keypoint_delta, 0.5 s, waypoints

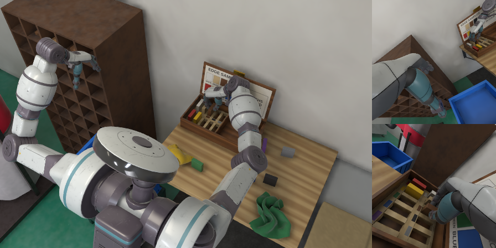R 131 1446 1331, -3 100 7, -85 -7 52, 14, tips 21 40 153, 29 75 155, 6 75 155. L -460 1132 1231, 0 100 0, -52 0 -85, 119, tips 21 14 152, 30 -130 154, 6 -130 154. Base. Camera 1524, 0 77 64, 100 1 0

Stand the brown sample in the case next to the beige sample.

R500500500506500496494499504t500496500i500504500m500504500 B500500500
